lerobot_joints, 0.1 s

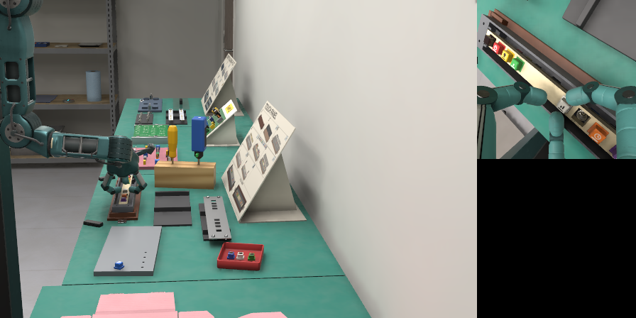R joints -16 -9 95 69 -97 84, 243 226 42, -20 45 -87, 35 -79 -50, 27, tips 0 -22 137, 19 11 137, -19 11 137. Torso joints 765. Base. Camera 1130 -1434 638, -30 92 -26, 95 31 1
{"j1.pos": -15.5, "j2.pos": -8.6, "j3.pos": 95.4, "j4.pos": 69.1, "j5.pos": -96.8, "j6.pos": 83.9, "grip.pos": 18, "thumb_x.pos": 0.0, "thumb_y.pos": -21.9, "thumb_z.pos": 136.7, "index_x.pos": 18.9, "index_y.pos": 10.9, "index_z.pos": 136.7, "middle_x.pos": -18.9, "middle_y.pos": 10.9, "middle_z.pos": 136.8, "t1.pos": 765.0, "forward.pos": 0.0, "left.pos": 0.0, "turn_left.pos": 0.0}

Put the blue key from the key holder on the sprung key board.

{"j1.pos": -15.5, "j2.pos": -8.9, "j3.pos": 97.6, "j4.pos": 69.3, "j5.pos": -97.5, "j6.pos": 85.7, "grip.pos": 18, "thumb_x.pos": 0.0, "thumb_y.pos": -21.3, "thumb_z.pos": 136.6, "index_x.pos": 19.4, "index_y.pos": 11.0, "index_z.pos": 136.6, "middle_x.pos": -19.4, "middle_y.pos": 11.0, "middle_z.pos": 136.7, "t1.pos": 765.1, "forward.pos": 0.1, "left.pos": 0.0, "turn_left.pos": 0.0}
